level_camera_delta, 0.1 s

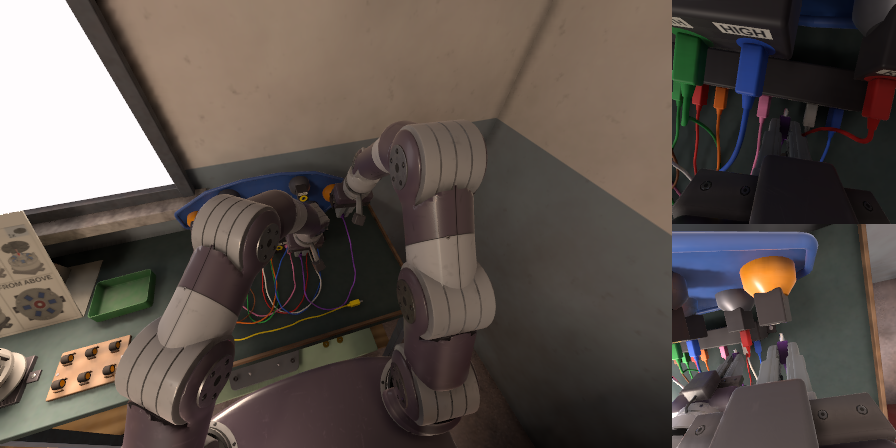R 18 549 536, -24 93 28, 95 16 28, 12. L -110 654 471, -25 93 28, 94 16 29, 12. Base. Camera 696, 0 75 66, 100 0 0

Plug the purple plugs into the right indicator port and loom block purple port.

R495499511501500500488 L496500511500500500488 B500500500
